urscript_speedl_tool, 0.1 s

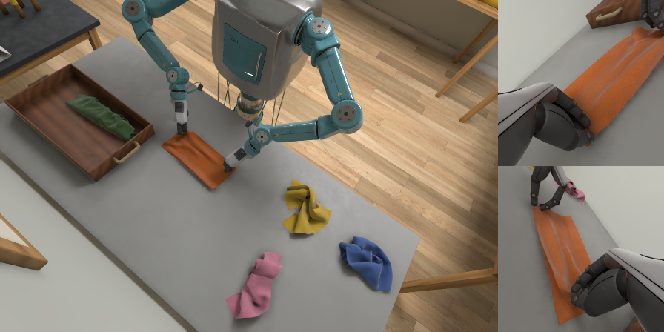R -162 961 676, 1 100 -10, 4 -10 -99, 0, tips 14 43 122, 21 55 124, 4 55 124. L 44 974 525, -9 99 11, 79 0 62, 6, tips 15 -36 125, 21 -57 125, 4 -57 125. Base. Camera 1792, 10 87 48, 99 -12 0

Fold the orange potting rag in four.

speedl(in_tool([0.016, -0.032, 0.023, 0.01, -0.02, -0.23]), a=5) # right
rq_move(255) # right
set_thumb([0.000, 0.000, 0.000]) # right
set_index([0.000, 0.000, 0.000]) # right
set_middle([0.000, 0.000, 0.000]) # right
speedl(in_tool([0.000, 0.000, 0.000, 0.00, 0.00, 0.00]), a=5) # left
rq_move(237) # left
set_thumb([0.000, 0.000, 0.000]) # left
set_index([0.000, 0.000, 0.000]) # left
set_middle([0.000, 0.000, 0.000]) # left
set_base([0.000, 0.000, 0.00])
